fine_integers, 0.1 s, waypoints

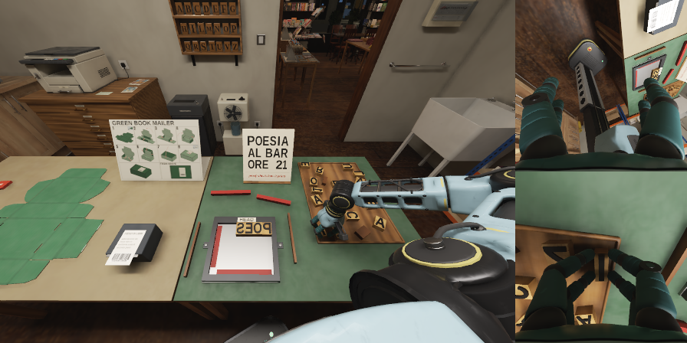R 304 -396 31, 0 0 -100, 30 95 0, 17, tips 19 -16 131, 19 17 131, -19 17 131, -19 -16 132. L 245 433 349, 0 -39 -92, 72 -64 27, 112, tips 19 66 131, 19 -66 131, -19 -66 131, -19 66 131. Base. Camera 125 -34 654, 65 -30 -70, -42 -91 0
30365,-39579,3137,-4713,-31047,-75,1696,1858,-1601,13134,1857,1715,13131,-1857,1719,13116,-1857,-1637,13163,24475,43270,34935,25455,10783,-2216,11170,1857,6609,13105,1857,-6608,13104,-1857,-6609,13104,-1857,6612,13102,0,0,0

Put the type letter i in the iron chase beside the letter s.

30365,-39579,4137,-4716,-31044,-79,0,1858,-547,12745,1857,83,12526,-1857,294,12500,-1857,-205,12535,24439,43206,34877,25489,10665,-2216,11170,1857,6610,13104,1857,-6608,13104,-1857,-6609,13104,-1857,6614,13101,5,-7,-2
